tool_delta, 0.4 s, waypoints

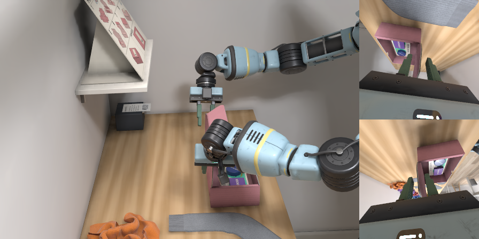R 55 775 1549, -5 81 -58, 100 8 3, 30. L 60 776 1246, -6 82 57, -100 -8 2, 36. Base. Camera 1716, -2 44 90, 100 5 0

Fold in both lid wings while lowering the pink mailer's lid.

R501501500500500500471 L500500500500501500464 B500500500
